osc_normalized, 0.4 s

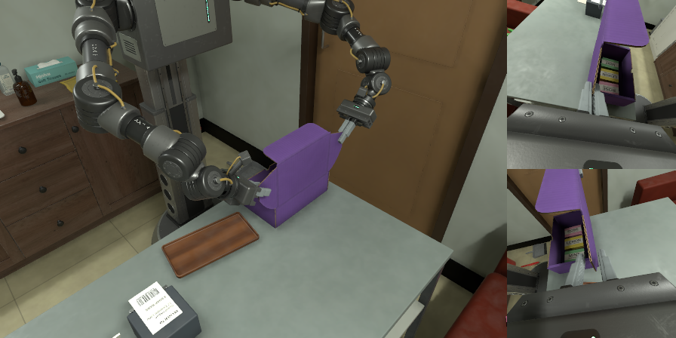R 636 -174 965, 1 82 -58, 100 -1 1, 26. L 639 163 965, 1 -82 -57, -100 -1 -1, 2. Base. Camera 1193 -676 1609, -60 52 -61, 68 73 -5

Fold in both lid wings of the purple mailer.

[0.003, -0.002, 0.002, 0.000, 0.000, 0.000, 0.64, 0.000, 0.000, 0.000, 0.000, 0.000, 0.000, 0.94, 0.000, 0.000, 0.000]
